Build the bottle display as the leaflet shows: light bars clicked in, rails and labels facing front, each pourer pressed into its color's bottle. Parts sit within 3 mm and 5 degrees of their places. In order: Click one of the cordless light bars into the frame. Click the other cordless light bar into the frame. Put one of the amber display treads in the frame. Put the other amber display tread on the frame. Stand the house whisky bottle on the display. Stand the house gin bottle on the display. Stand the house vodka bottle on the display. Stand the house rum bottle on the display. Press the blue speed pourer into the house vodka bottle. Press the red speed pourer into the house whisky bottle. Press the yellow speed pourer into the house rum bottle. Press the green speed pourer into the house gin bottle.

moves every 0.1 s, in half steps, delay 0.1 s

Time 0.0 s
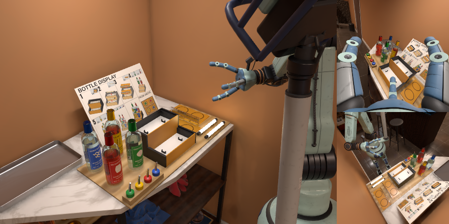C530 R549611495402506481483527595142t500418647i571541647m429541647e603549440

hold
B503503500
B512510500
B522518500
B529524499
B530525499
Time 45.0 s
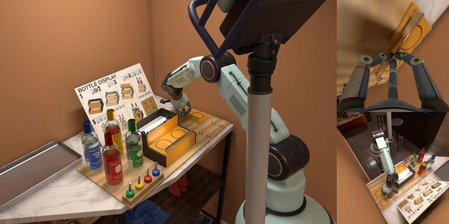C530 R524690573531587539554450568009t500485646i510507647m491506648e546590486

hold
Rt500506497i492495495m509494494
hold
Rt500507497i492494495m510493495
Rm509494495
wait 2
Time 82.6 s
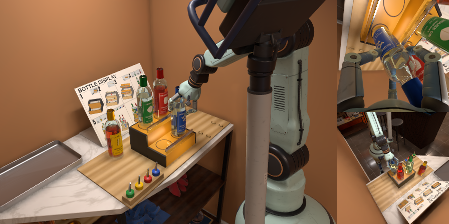C530 R514649513466590526429457556058t500466645i536520646m469517646e581548434

R501498498
Rt500521493
hold
R500502500t500516495i464483484m537485481
Rt500505498i486495497m514496496
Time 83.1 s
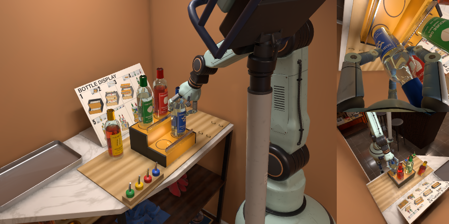C530 R514649512466590526429457556058t500466645i536520646m469517646e581548435

Rt500499500i501500500m499500500
Rt500497500i502502500m498502500
Rt500495500i504502500m497502500
Rt500485501i510506500m488508500
Rm487509500
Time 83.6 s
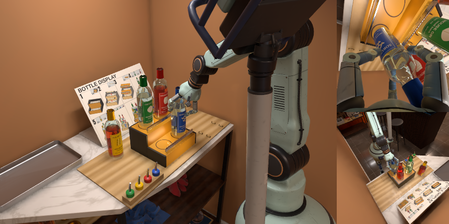C530 R514649512466590526430457557065t500462645i539522646m465518646e581548435

Ri504503500m491506500
Ri499500500m497502500
Rm501500500
R500500500
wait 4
R500502500
hold
hold
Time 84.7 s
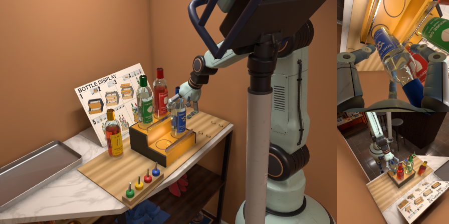C530 R514650512466590526430457556087t500449646i545525647m456526647e581548435

hold
R505474496t500499501i501501500m499500500
R509444492
R514416487502500501500
R514402483
R504400472503500504500
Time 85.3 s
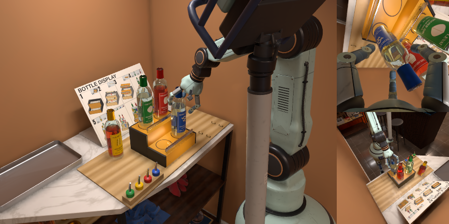C530 R516639511465590527430456556088t500448647i545526647m455526647e585547429

R486410460503500506500
R461434443508500511500
R438464431512500516500
R420484430512500516500
R411496438510500515500
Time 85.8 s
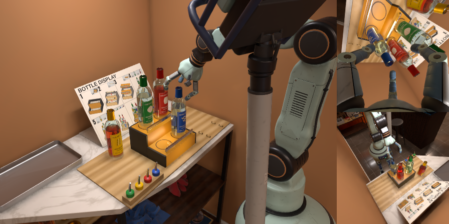C530 R509618499459585533434447553088t500448647i545526647m455526647e597546418

R400500453506498510500
R395502466502498505500
R390502479
R389500490498500499500
R389502497497500498500
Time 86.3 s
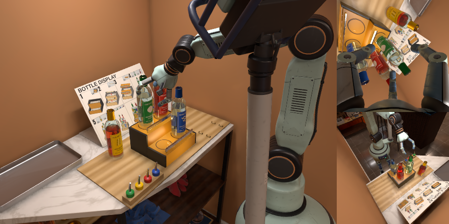C530 R483618487454580537437440550088t500448647i545526647m455526647e590547428

R390510500497500498500
R400530503497498498500
R412552505498498499500
R432574510
R455586511
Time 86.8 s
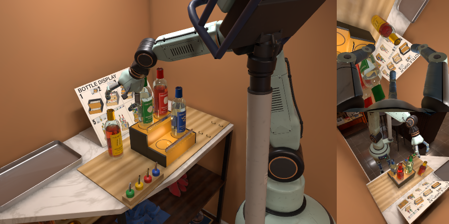C530 R455624486456583535436444552088t500448647i545526647m455526647e564552437

R475576511503500502500
R488556509
R496532503
R502512501499500502500
R502500501
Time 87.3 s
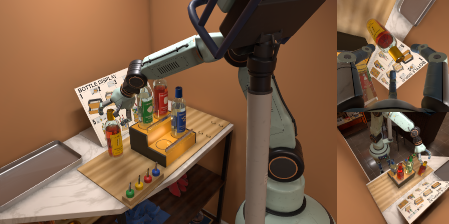C530 R448641488456582536436443551088t500448647i545526647m455526647e554556441

hold
R499504502
R496524507
R493548512500498500500
R491566516
